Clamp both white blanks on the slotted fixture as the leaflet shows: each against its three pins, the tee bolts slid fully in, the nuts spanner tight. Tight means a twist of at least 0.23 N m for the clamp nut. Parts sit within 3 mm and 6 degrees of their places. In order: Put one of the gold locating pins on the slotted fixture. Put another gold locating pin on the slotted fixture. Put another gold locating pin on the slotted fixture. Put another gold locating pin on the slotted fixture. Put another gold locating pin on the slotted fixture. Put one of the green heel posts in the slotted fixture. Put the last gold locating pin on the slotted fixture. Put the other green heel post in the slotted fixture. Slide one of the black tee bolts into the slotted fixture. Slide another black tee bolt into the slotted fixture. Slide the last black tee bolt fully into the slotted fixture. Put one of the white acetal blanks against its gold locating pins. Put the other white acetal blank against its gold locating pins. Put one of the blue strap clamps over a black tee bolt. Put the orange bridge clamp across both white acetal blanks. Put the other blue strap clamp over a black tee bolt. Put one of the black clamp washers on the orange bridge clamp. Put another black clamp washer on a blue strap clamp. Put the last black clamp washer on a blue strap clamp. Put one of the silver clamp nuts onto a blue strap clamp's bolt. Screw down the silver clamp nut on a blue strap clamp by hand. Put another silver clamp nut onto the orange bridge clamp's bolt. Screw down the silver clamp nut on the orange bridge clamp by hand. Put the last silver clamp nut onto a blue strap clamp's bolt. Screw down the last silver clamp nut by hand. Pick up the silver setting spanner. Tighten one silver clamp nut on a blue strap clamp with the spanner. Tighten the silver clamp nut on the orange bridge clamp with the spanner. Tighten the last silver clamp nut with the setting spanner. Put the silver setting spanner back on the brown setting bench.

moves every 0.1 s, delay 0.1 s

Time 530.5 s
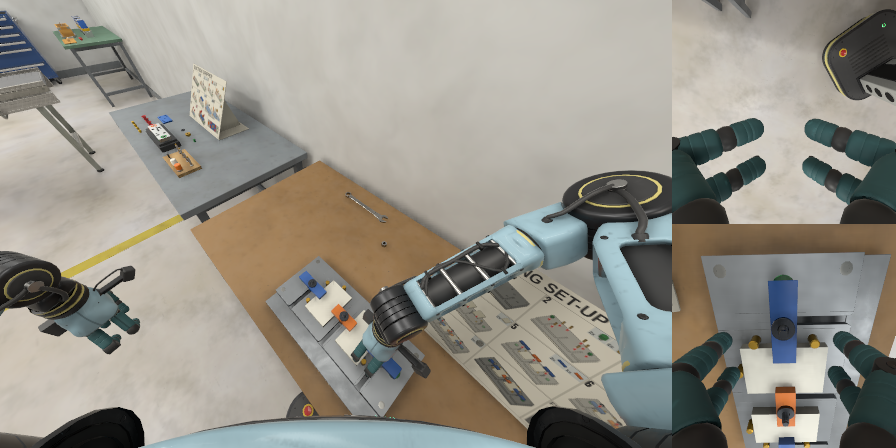C550 R525642280500600500427500431097t519442631i519556631m481556631r481444631e590552298 L389626287500600500582500442029t519523609i519477609m481477609r481523609e377549214 E500550

Rt500495500
hold
R501500500t500505500i500494500m500494500r500506500
R502500504500504500500t500512500i500488500m500488500r500512500
R504500509500508500500i500488500m500489500r500511500
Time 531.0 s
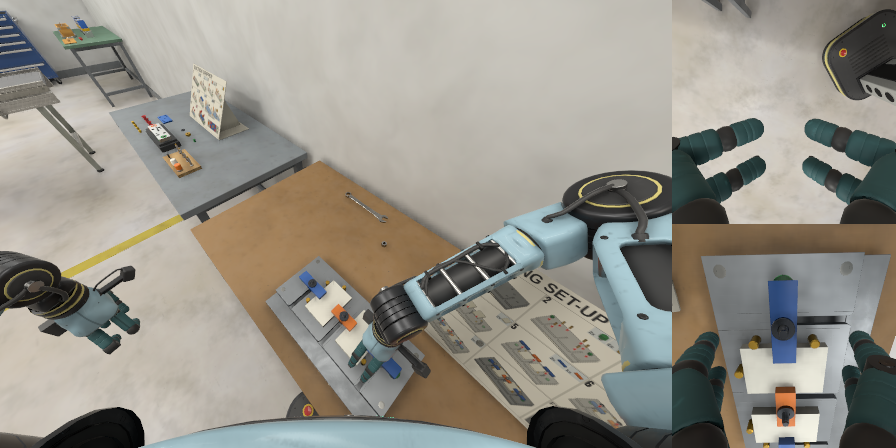C550 R525642280500600500427500431111t519434631i519566631m481566631r481434631e590552298 L389626287500600500582500442029t519523609i519477609m481477609r481523609e377549214 E500550

R506500516500515500500t500510499i500489499m500489499r500511499
R508500522501521500500t500510500i500489500m500489500r500511500
R509500528501527500500t500511500i500488500m500489500r500511500
R511499534501532500500t500512500i500488500m500488500r500512500
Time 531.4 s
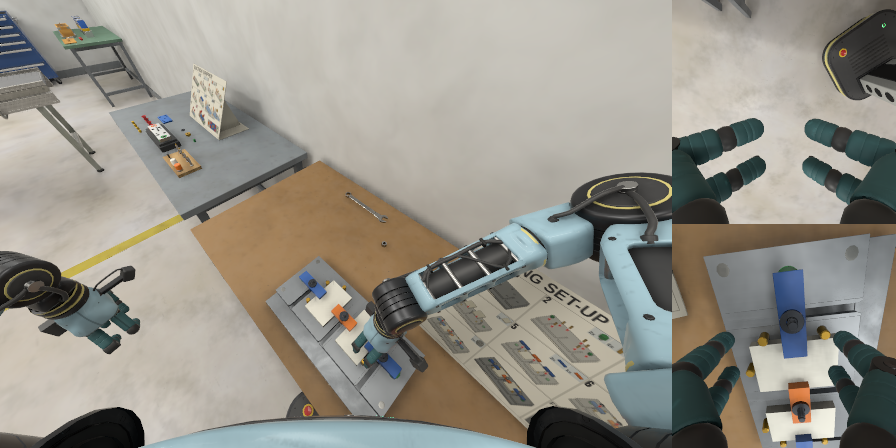C550 R526642283500600499421500439087t519448631i519552631m481552631r481448631e593552297 L389626287500600500582500442029t519523609i519477609m481477609r481523609e377549214 E500550

R512499541500538500500t500511500i500488500m500489500r500511500
R514499546500543500500t500511500i500488500m500489500r500511500
R515500550501547500500t500512500i500488500m500488500r500512500e511501493
R516500552501549500500t500512500i500488500m500488500r500512500e508500495
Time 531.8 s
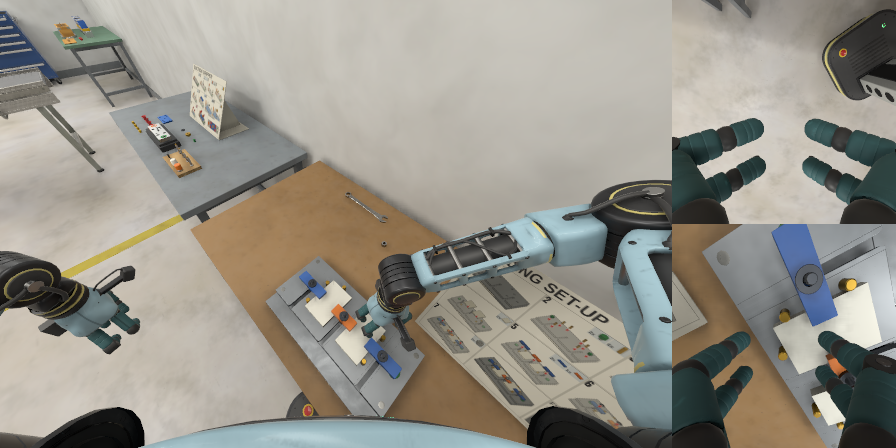C550 R529642296500600499403500475056t519464631i519536631m481537631r481462631e597552294 L389626287500600500582500442029t519523609i519477609m481477609r481523609e377549214 E500550

R516500554501550500500t500511500i500489500m500488500r500512500e504502497
R516500554501550500500t500506500i500495500m500494500r500506500e502501499
R516499554501550500500t500503500i500495500m500494500r500506500
R516499553501550500500t500505498i500493498m500493498r500507498
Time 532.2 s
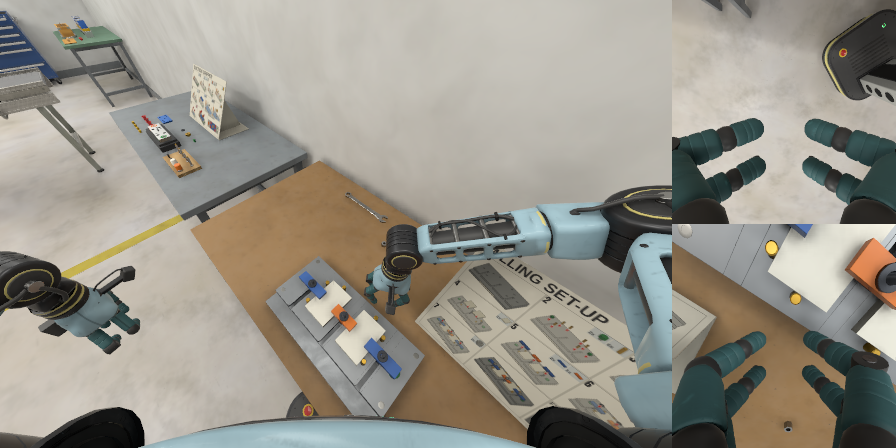C550 R534643313500600499404501528030t519477631i519524631m481525631r481475631e599553292 L389626287500600500582500442029t519523609i519477609m481477609r481523609e377549214 E500550

R516499553501550500500t500501500i500498500m500498500r500503500
R516499553501550500500
R516500553501550500500
R516500554501550500500t500499500e484505509
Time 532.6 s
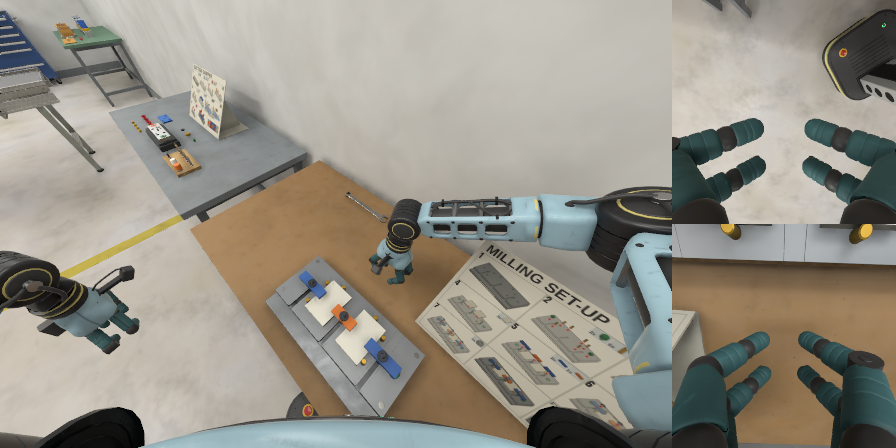C550 R539642329500600499432501574025t519479631i519521631m481521631r481479631e597554293 L389625287500600500582500442029t519523609i519477609m481477609r481523609e377549214 E500550

R516501553501550500500
R516503553501549500500
R515507551502548500500
R514511547502546499500
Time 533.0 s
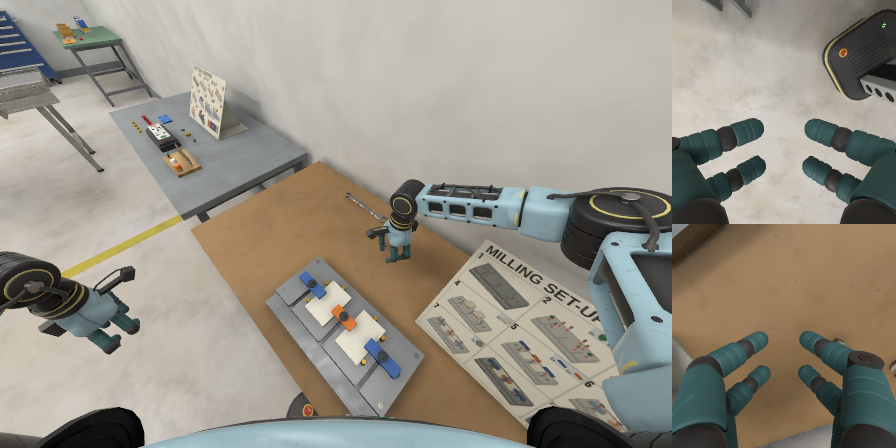C550 R543643346500600499480501598026t519478631i519522631m481522631r481479631e592557296 L389626286500600500582501442029t519523609i519477609m481477609r481523609e377549214 E500550

R512517540502543499500
R510522532501538499500
R507524521501532500500
R505524512501525500500
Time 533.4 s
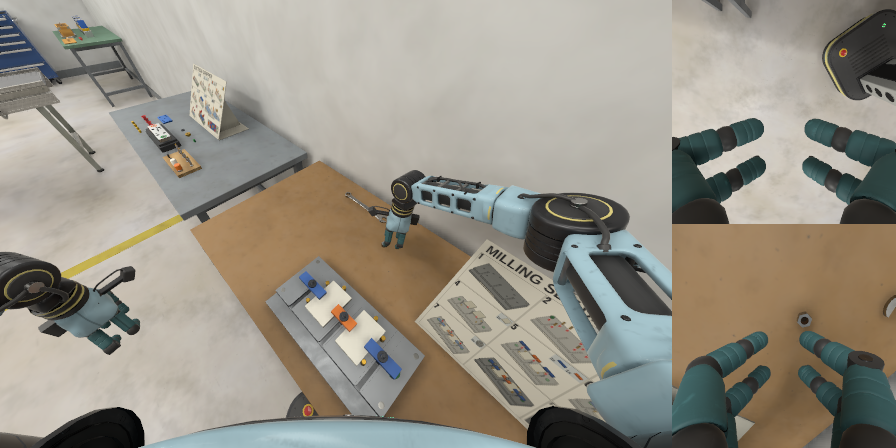C550 R547646359500600499523501597027t519478631i519522631m481522631r481479631e583563299 L389626286500600500582500442029t519523609i519477609m481477609r481523609e377549213 E500550

R502520505502516500500
R501516501
R501510499
R501505499501501500500
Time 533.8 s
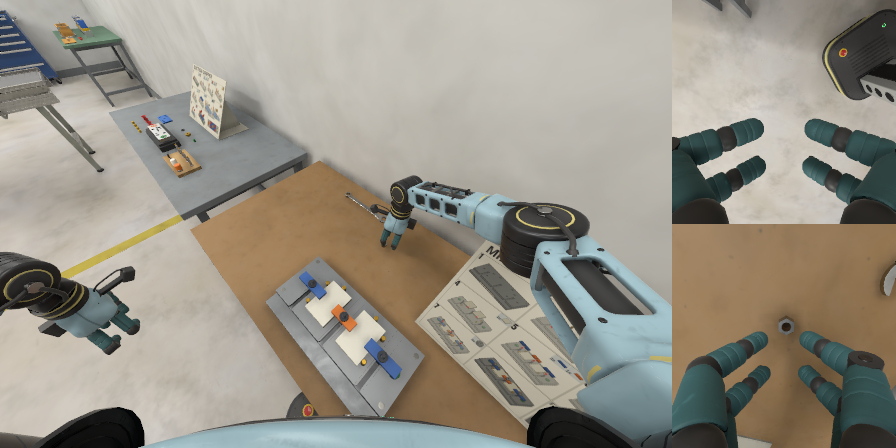C550 R548654363500600499549501587027t519478631i519522631m481522631r481479631e578568300 L389626286500600500582500442029t519523609i519477609m481477609r481523609e377549213 E500550

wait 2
R501500499
hold
R501501499
R501507500
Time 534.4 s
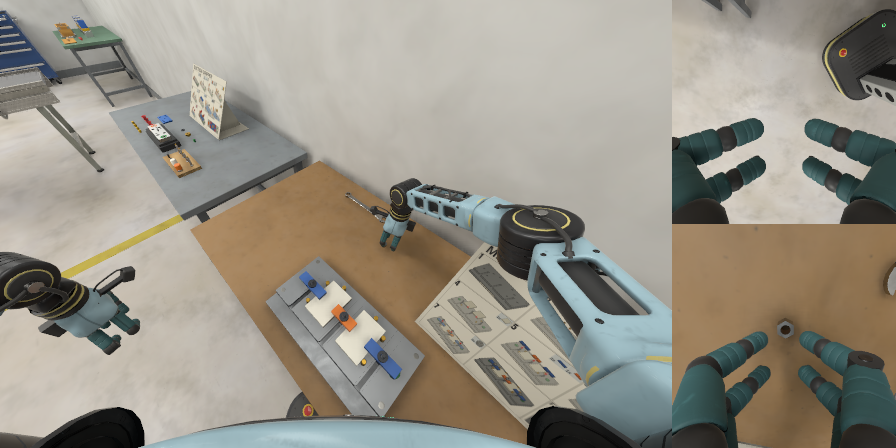C550 R548656364500600500549500587027t519478631i519522631m481522631r481479631e577569300 L389626286500600500582500442029t519523609i519477609m481477609r481523609e377549213 E500550

R501514500
R501519500
R501519499
R501514499
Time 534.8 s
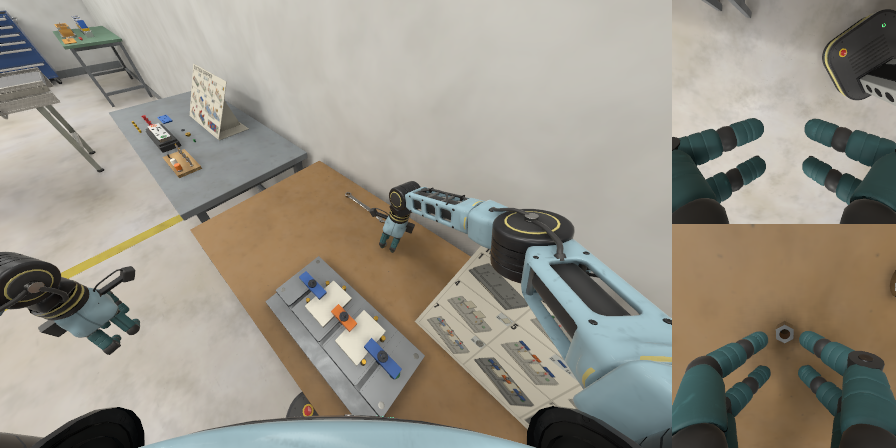C550 R548659364500600500549500587027t519478631i519522631m481522631r481479631e575571300 L389626286500600500582500442029t519523609i519477609m481477609r481523609e377549213 E500550

hold
hold
hold
hold
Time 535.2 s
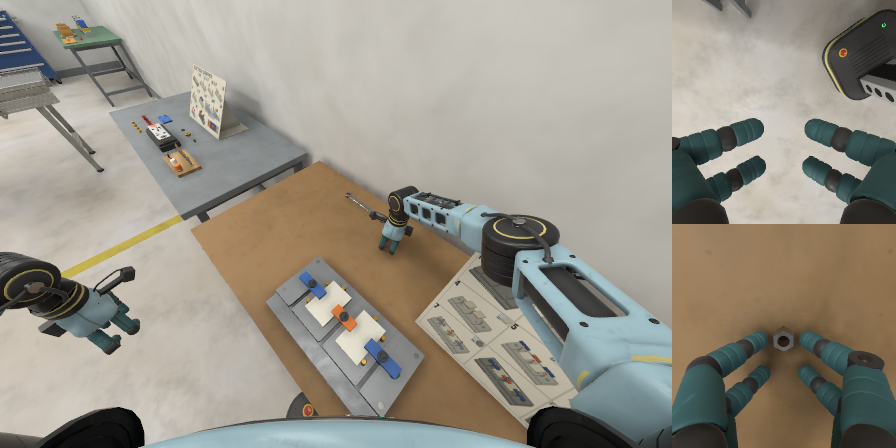C550 R548662364500600500549500587027t519478631i519522631m481522631r481479631e573573299 L389626286500600500582500442029t519523609i519477609m481477609r481523609e377549213 E500550

Rt500505500i500495500m500494500r500506500
R501500499500501500500
Rt500505500i500495500
Rt500505500i500495500m500494500r500506500
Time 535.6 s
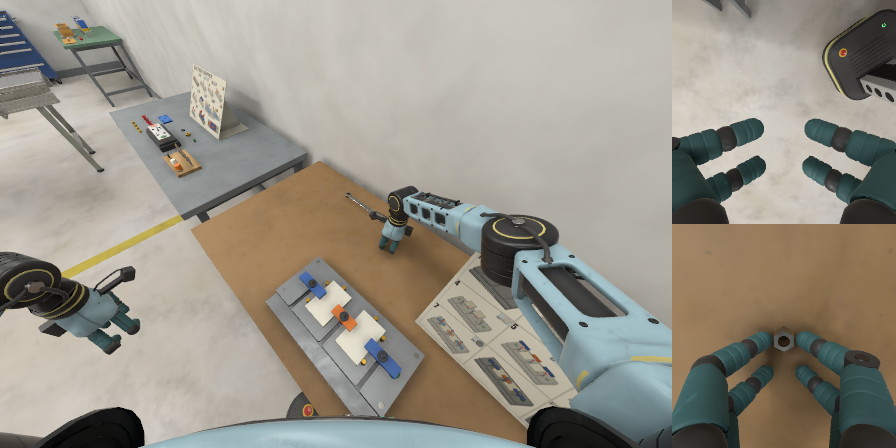C550 R548662364500600500550500587019t519483631i519518631m481518631r481483631e572573300 L389626286500600500582500442029t519523609i519477609m481477609r481523609e377549214 E500550

R501501498500500500500t500502499i500496499m500496499r500504499
Rt500505498i500492497m500491497r500509497
Rt500508497i500487495m500488495r500512495
R501500498t500508497i500487495m500489495r500511495
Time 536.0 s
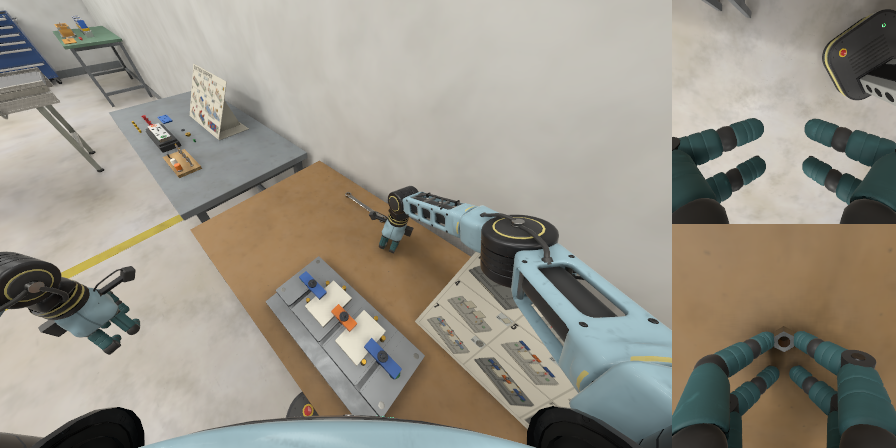C550 R548662364500600500550500587013t519485630i519515631m481511630r481489630e572573299 L389626286500600500582500442029t519523609i519477609m481477609r481523609e377549214 E500550

Rt500508497i500487495
R501499499m500495498r500505498
R501497499e498496502
R501492499
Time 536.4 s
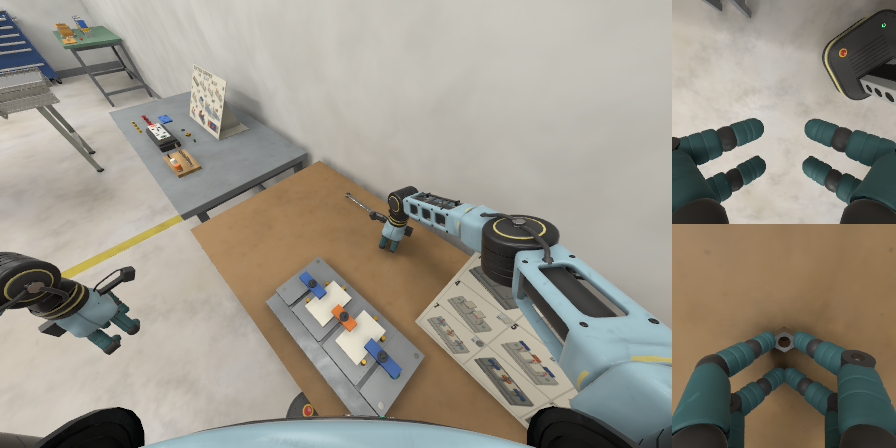C550 R548662364500600500550500587012t519486630i519515631m481507628r481494628e573573299 L389626286500600500582500442029t519523609i519477609m481477609r481523609e377549213 E500550

R501486499500498500500
R500479498500487500500
R499473497500474500500
R494468495500459500500
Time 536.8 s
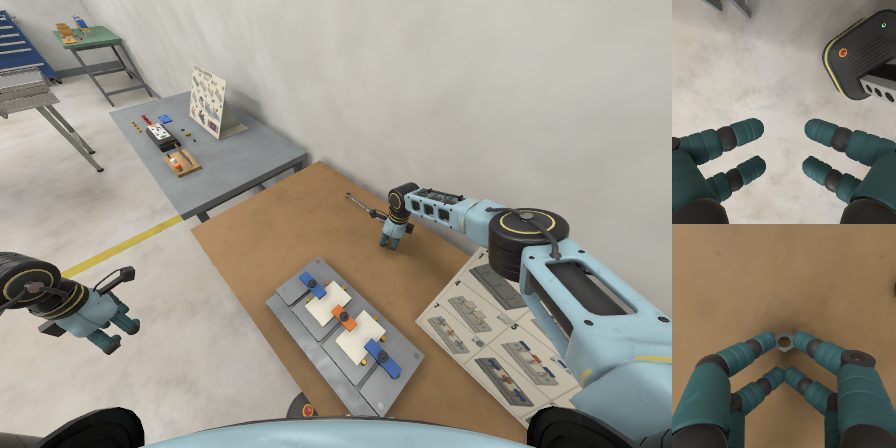C550 R548659364500600500547500588012t519486630i519515631m481507628r481494628e574570300 L389626286500600500582500442029t519523609i519477609m481477609r481523609e377549213 E500550

R489465491500449500500e516479501
R483465487499443500500e513476500
R478467483499440500500
R473472480499439500500
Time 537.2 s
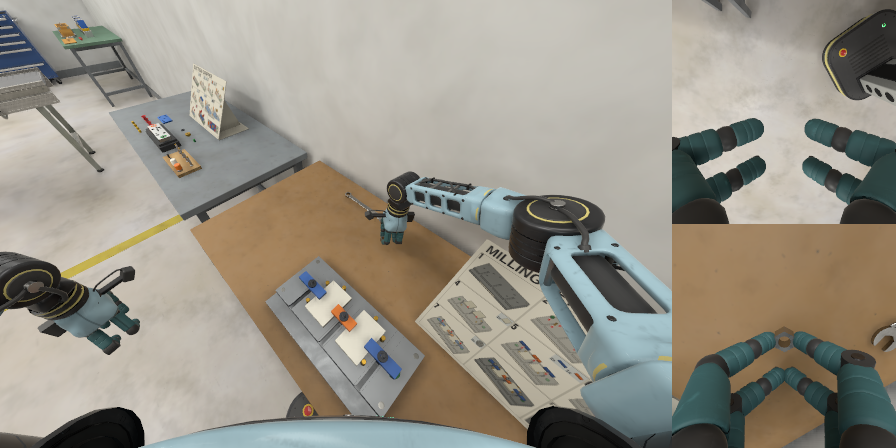C550 R544648362500600501493499600012t519486630i519515631m481507628r481494628e580564300 L389626286500600500582500442029t519523609i519477609m481477609r481523609e377549213 E500550

R470477478499439500500
R467482476499439500500
R466486476499439500500e495491502
R465489475499439501500e493492503
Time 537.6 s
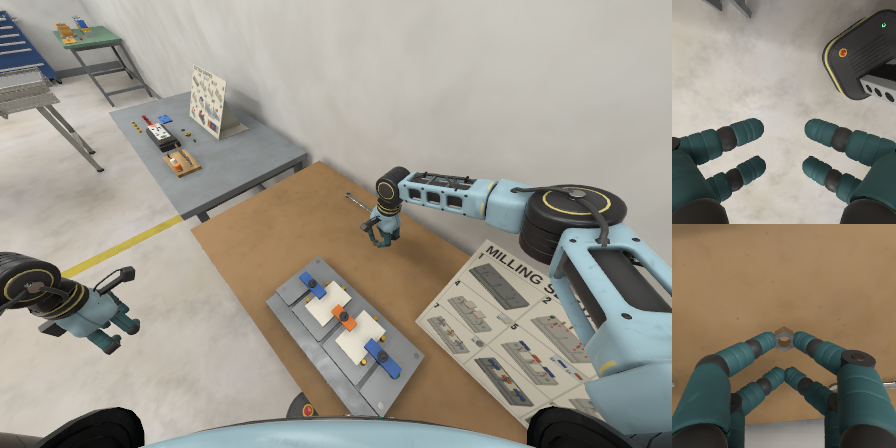C550 R536641356501600500440500580012t519486630i519515631m481507628r481494628e582559300 L389626286500600500582500442029t519523609i519477609m481477609r481523609e377549214 E500550

R465491475499439501500e490493504
R465494474499439500500e488496504
R465495474500439500500e487498504
R464497474500439500500e486499503
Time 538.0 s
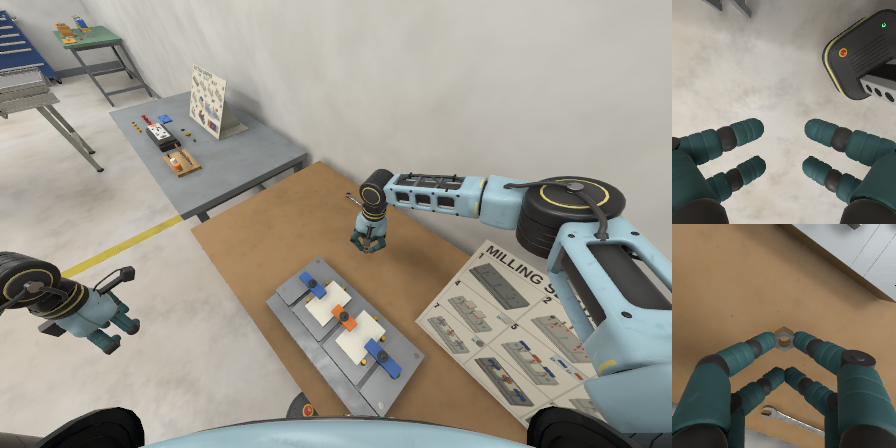C550 R525638349500600500404500526012t519486630i519515631m481507628r481494628e579557301 L389626286500600500582500442029t519523609i519477609m481477609r481523609e377549213 E500550

R464498474500439501500e484500504
R464498474499439500500e481500504
R464499474499440500500e479501504
R464499474499440500500e477501504
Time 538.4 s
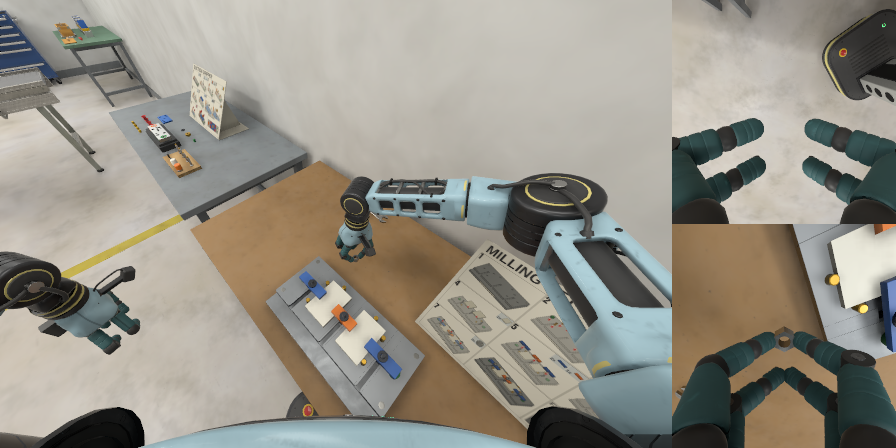C550 R512638340500600500411500454012t519486630i519515631m481507628r481494628e575556303 L389626286500600500582500442029t519523609i519477609m481477609r481523609e377549214 E500550

R464499475500440501500e478502503
R464500475500439501500e475502503
R464500474500439501500e475502502
R464500474500439501500e472502502
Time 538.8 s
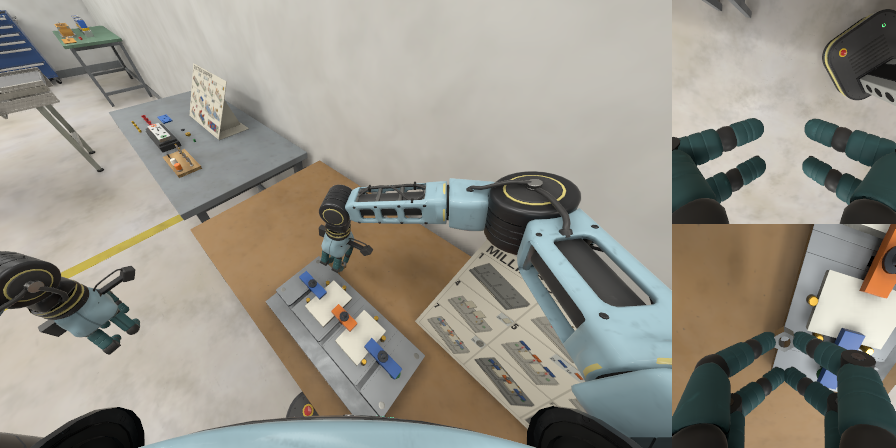C550 R501638333500600500457500410012t519486630i519515631m481507628r481494628e568557304 L389626286500600500582500442029t519523609i519477609m481477609r481523609e377549214 E500550

R464500474500439501500
R464499474500439501500
R465499475500440501500
R469499477500446500500
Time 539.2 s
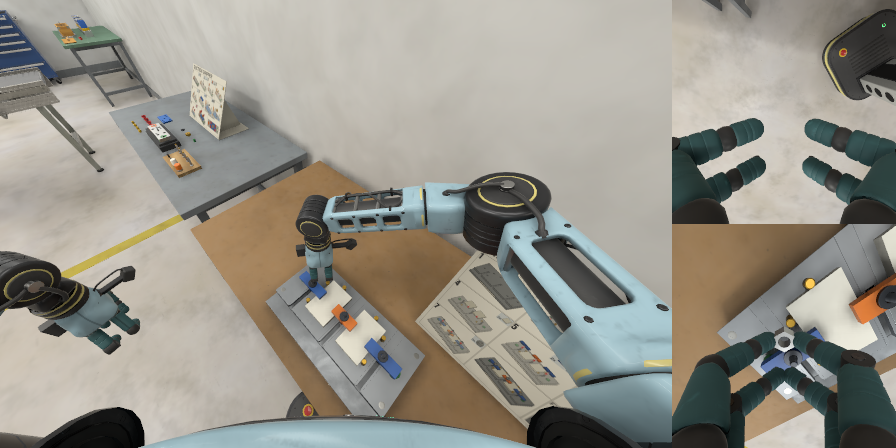C550 R489638325500600500521500402012t519486630i519515631m481507628r481494628e560557304 L389626286500600500582500442029t519523609i519477609m481477609r481523609e377549214 E500550

R474500481500454500500e475501498
R483505487500469500500
R491510492
R498510496
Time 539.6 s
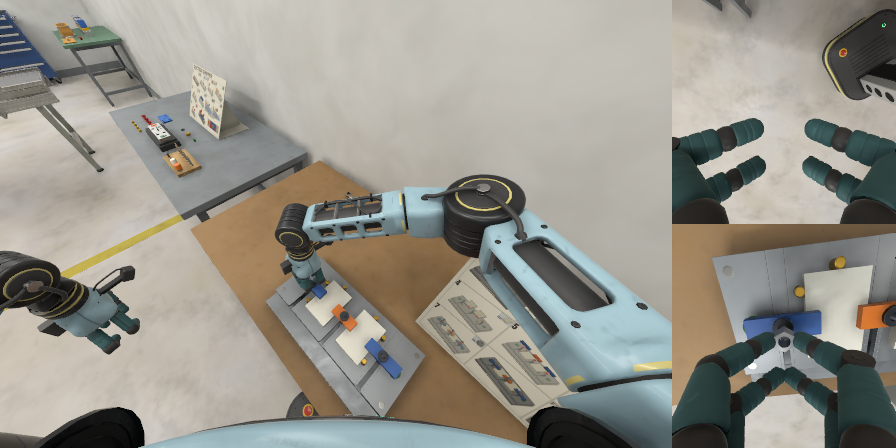C550 R481638320501600499563499423012t519486630i519515631m481507628r481494628e552558304 L389625286500600500582500442029t519523609i519477609m481477609r481523609e377549214 E500550

R500506498501498501500
hold
hold
hold
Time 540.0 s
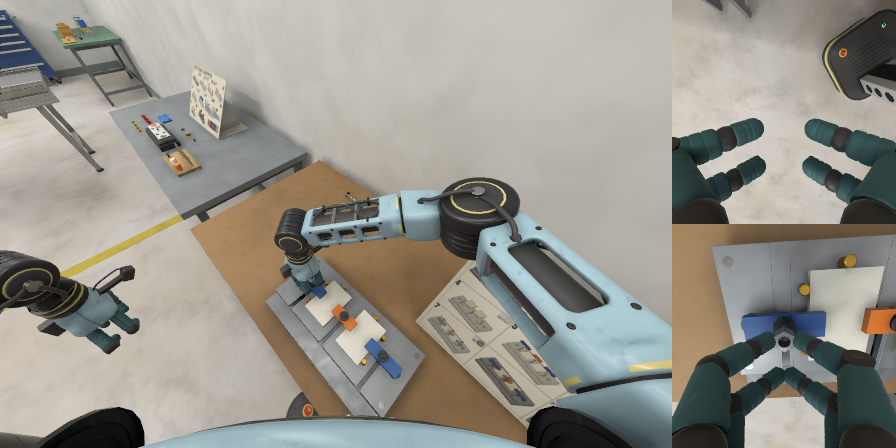C550 R481640319500600500566500425012t519486630i519515631m481507628r481494628e551559303 L389625286500600500582500442029t519523609i519477609m481477609r481523609e377549213 E500550

R503501498500486500500
R505502497500475500500
R505503497500475500500
R504504498500484500500
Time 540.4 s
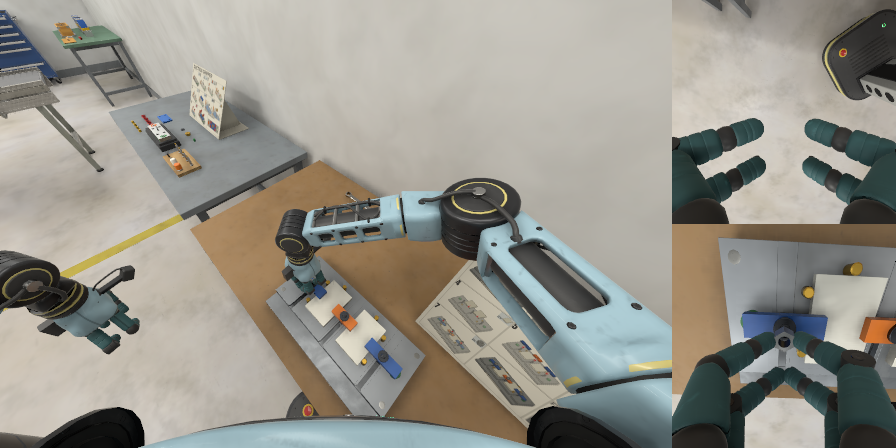C550 R481641319500600500573500432012t519486630i519515631m481507628r481494628e552559303 L389625286500600500582500442029t519523609i519477609m481477609r481523609e377549213 E500550

R502504499
R502505499
R501506499500499500500
R501507499
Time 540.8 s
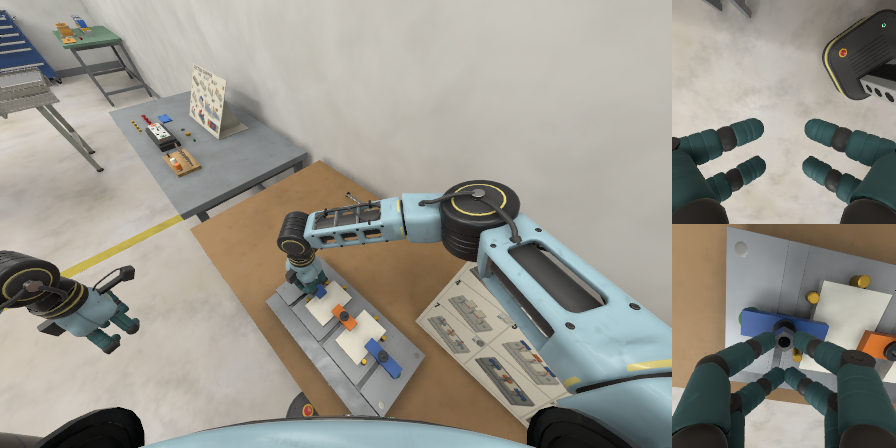C550 R482642319500600500582500443012t519486630i519515631m481507628r481494628e552560303 L389625286500600500582500442029t519523609i519477609m481477609r481523609e377549213 E500550

hold
R501503499
hold
hold
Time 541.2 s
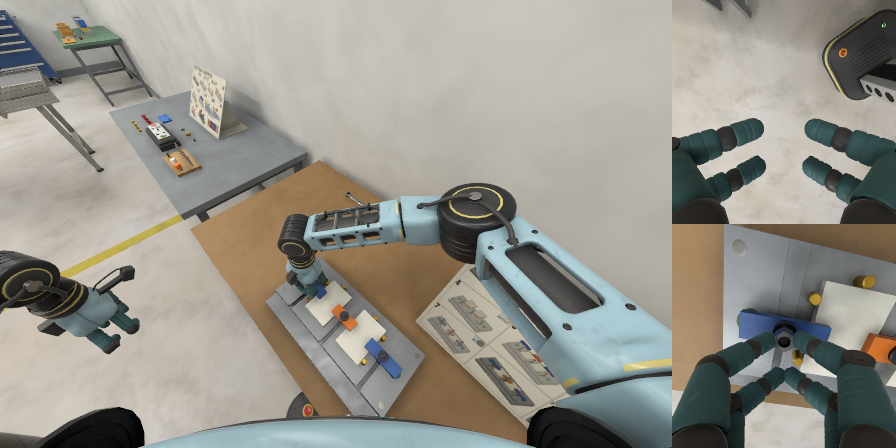C550 R482644319500600500582500443012t519486630i519515631m481507628r481494628e552561303 L389625286500600500582500442029t519523609i519477609m481477609r481523609e377549214 E500550

R498500502500524500500t500509497i500484494m500493497r500507497
R496500505500548500500t500513495i500478490m500487493r500513493e493502498
R495500508500569500500m500486493e491502498
R496500510500578500500m500487493r500513493e492502498
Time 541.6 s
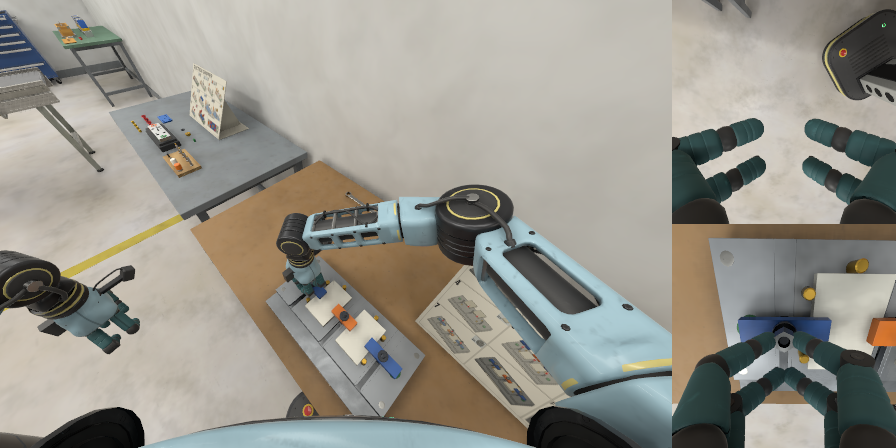C550 R481644320500600500564500423011t518487630i519514630m481506628r481495628e551562303 L389625287500600500582500442029t519523609i519477609m481477609r481523609e377549214 E500550

R499500511501580500500m500488494e493502499
R501500511501581500500e496503499
R504500511501581500500t500512495i500479490r500512494e500504499
R506500510500581500500e500502500
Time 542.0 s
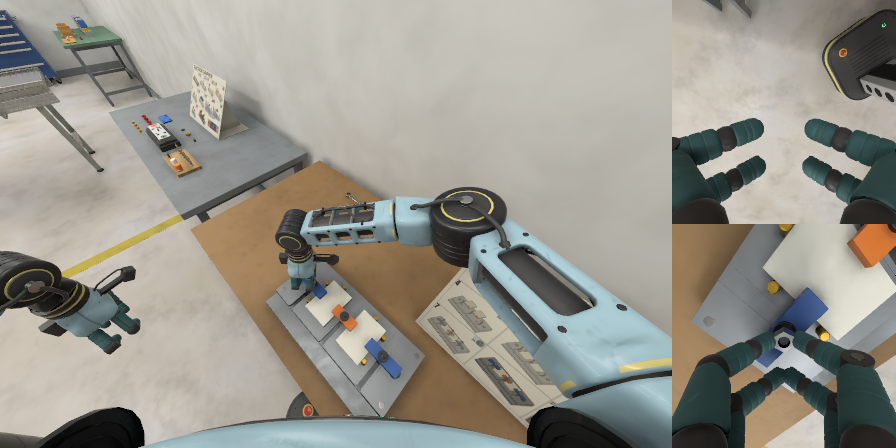C550 R480644323500600500484500401011t518487630i519514630m481506628r481495628e549563303 L389626287500600500582500442029t519523609i519477609m481477609r481523609e377549214 E500550

R509500509500581500500
R510500507500581500500i500480491m500489494r500511494
R512500505500581500500
R513500502500581500500e510501501
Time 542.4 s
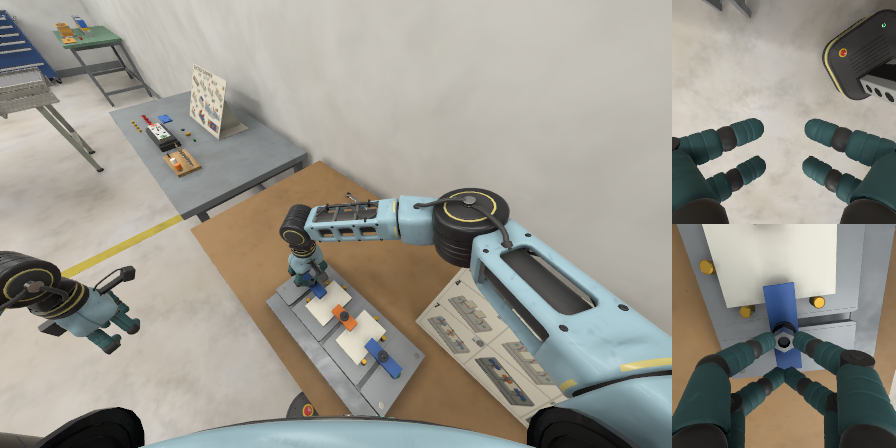C550 R482644326500600500414500449011t518487630i519514630m481506628r481495628e550563303 L389625286500600500582500442029t519523609i519477609m481477609r481523609e377549214 E500550

R513500499500581500500e511499501
R513500497500581500500e512499501
R512500495500582500500e512500501
R511500492500582500500e511501501
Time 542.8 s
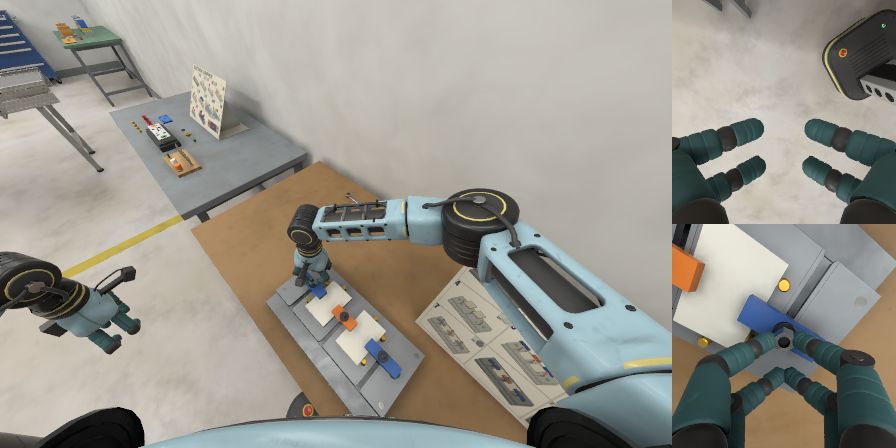C550 R486645326500600500405500533011t518487630i519514630m481506628r481495628e554563303 L389626286500600500582500442029t519523609i519477609m481477609r481523609e377549214 E500550

R509500490500582500500e509500501
R507500488500581500500
R505500488500581500500
R503500487500581500500
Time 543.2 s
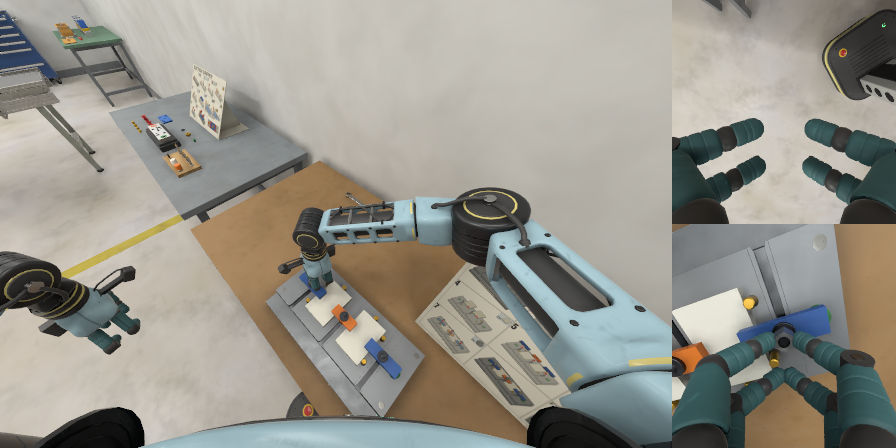C550 R488645324500600500465500594011t518487630i519514630m481506628r481495628e557563303 L389626286500600500582500442029t519523609i519477609m481477609r481523609e377549214 E500550

R500500487500581500500e502506499
R497500488500581500500e498504499
R495500489500581500500e495504499
R493500490499578500500e493505499
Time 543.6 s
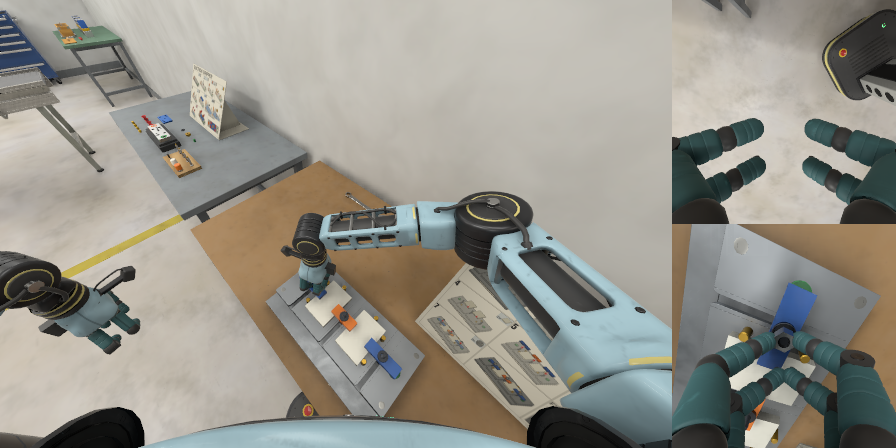C550 R488645320500600500548500588011t518486630i519514630m481506628r481495628e559565303 L389626287500600500582500442029t519523609i519477609m481477609r481523609e377549214 E500550

R495500493500558500500e495505499
R497499496500534500500
hold
hold
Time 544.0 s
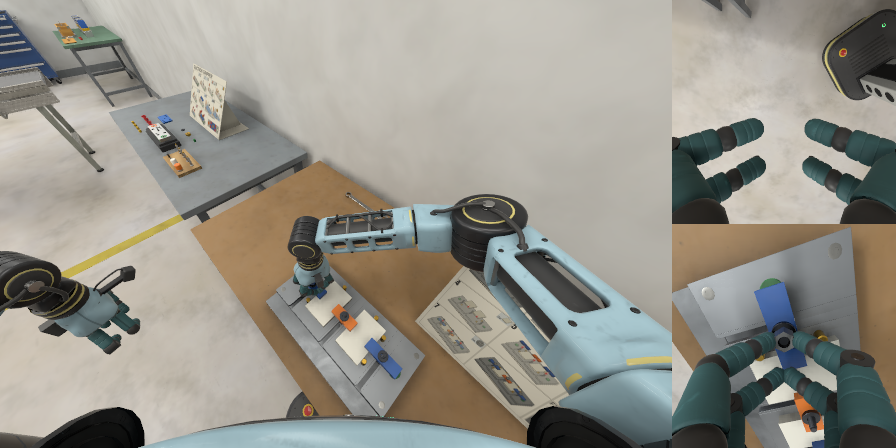C550 R486645318500600500589500545011t518487630i519514630m481506628r481495628e558566303 L389626287500600500582500442029t519523609i519477609m481477609r481523609e377549214 E500550

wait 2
R501500499t500509497i500484494m500492496r500509496
Rt500503499i500495498m500497499r500503499
Rt500499500i500501500m500501500r500499500
Rt500497500i500503500m500503500r500497500
Rt500495500i500504500m500504500r500495500
hold
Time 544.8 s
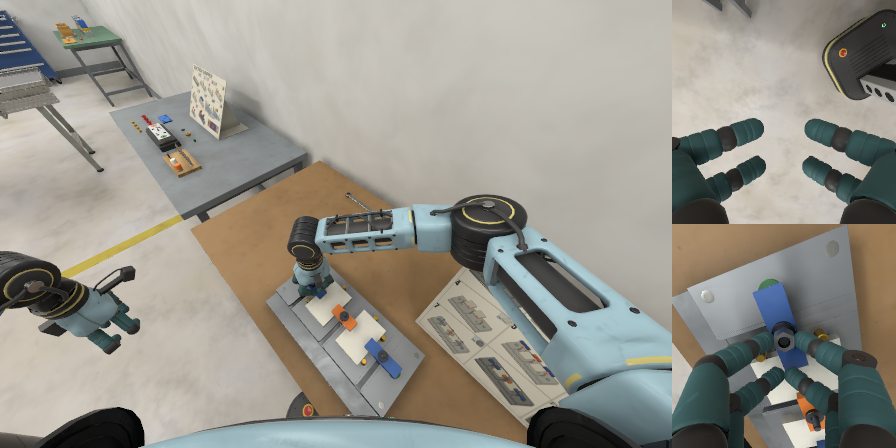C550 R486645318500600500590500543016t518484631i519517631m481508628r481492628e558566303 L389626287500600500582500442029t519523609i519477609m481477609r481523609e377549214 E500550

Rt500498500i500502500m500504500r500496500
Rm500507501r500493501
R501499499500496500500i500501500m500507502r500493502
R504499501500478500500t500499500m500506502r500493502
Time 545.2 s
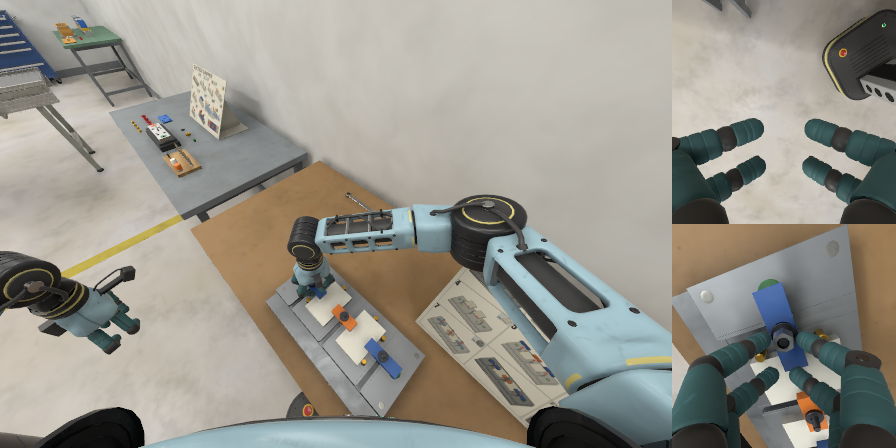C550 R486645318500600500590500543021t518481631i519519631m481513628r481488629e558566303 L389626286500600500582500442029t519523609i519477609m481477609r481523609e377549214 E500550

R507499503500456500500m500505502
R509499506500438500500r500497501e504495501
R509499508500429500500e503495501
R507500510500425500500e501493501
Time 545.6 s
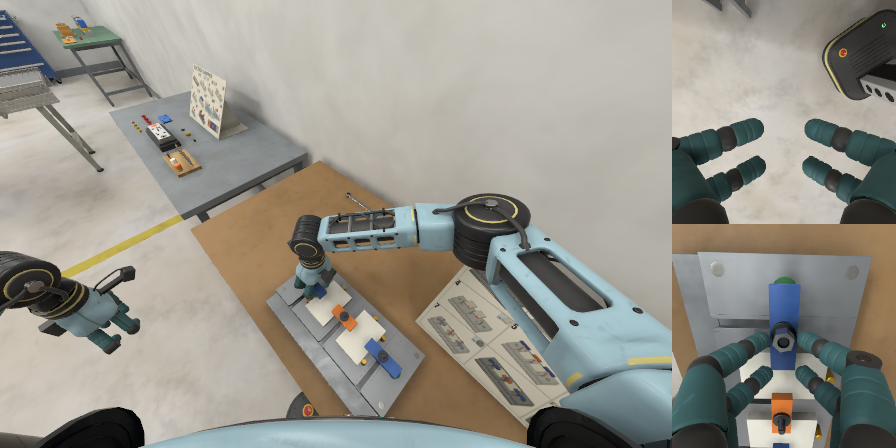C550 R488645319500600500563500578023t518480631i519520631m481519631r481481631e559566303 L389626286500600500582500442029t519523609i519477609m481477609r481523609e377549214 E500550

R504500510500424500500e498495501
R502500510500424500500e495496501
R499499511500424500500e494497500
R497499510500424500500e491498500
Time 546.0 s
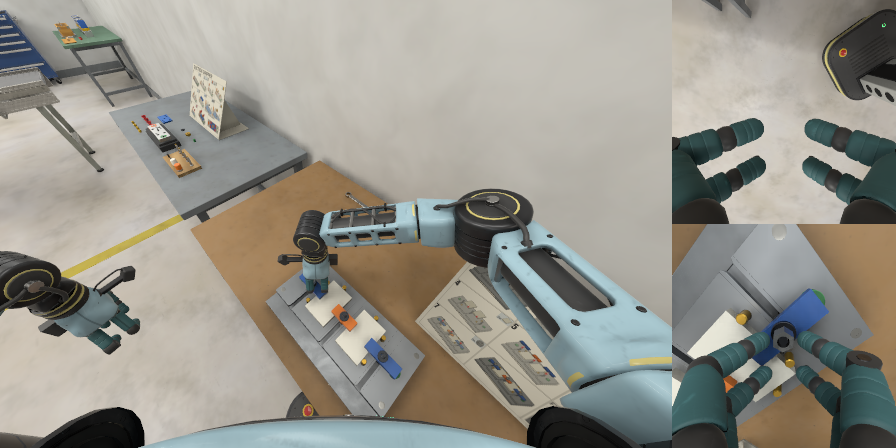C550 R489645322500600500497500600023t518480631i519520631m481520631r481480631e559564303 L389626286500600500582500442029t519523609i519477609m481477609r481523609e377549214 E500550

R495499509500424500500e488499500
R493499508500424500500e488499499
R491499506500425500500e486500499
R490500503500424501500e486500499
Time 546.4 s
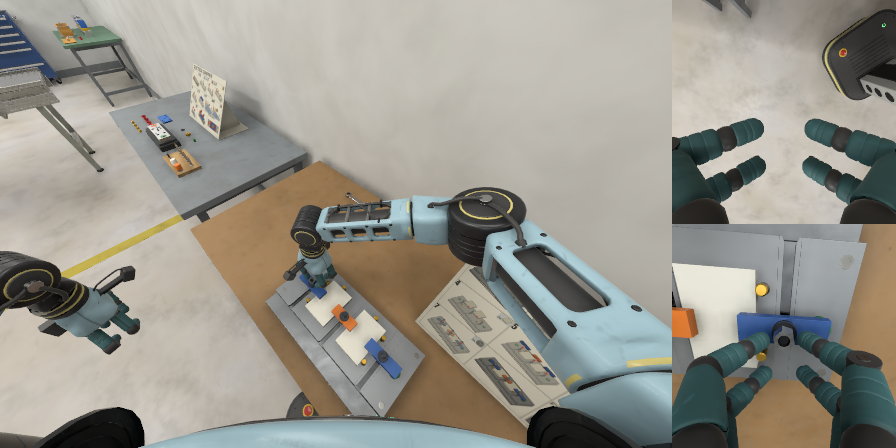C550 R487645326500600500419500558023t518480631i519520631m481520631r481480631e556563303 L389626286500600500582500442029t519523609i519477609m481477609r481523609e377549214 E500550

R489500501500424501500
R489500499500424500500
R489499496500424500500
R490499494500424500500e488500498
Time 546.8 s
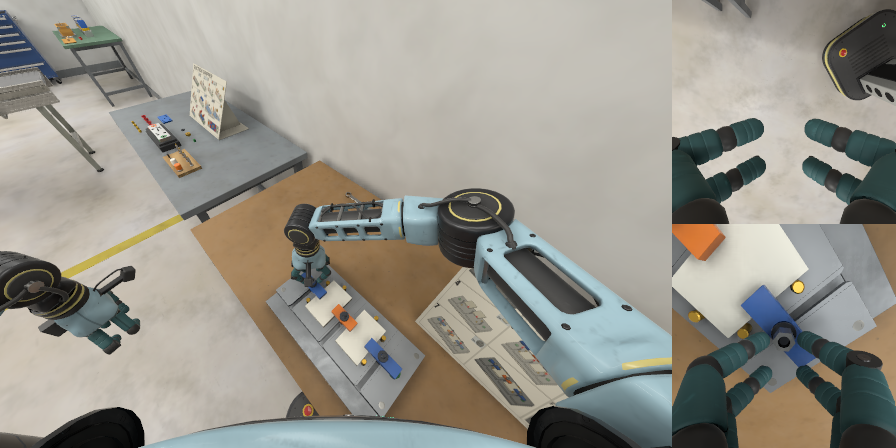C550 R484645327500600500400500491023t518480631i519520631m481520631r481480631e552563303 L389626286500600500582500442029t519523609i519477609m481477609r481523609e377549214 E500550

R491499492500424501500e490498499
R493499491500425501500e494498499
R495500489500425501500e494497500
R497500488501424500500
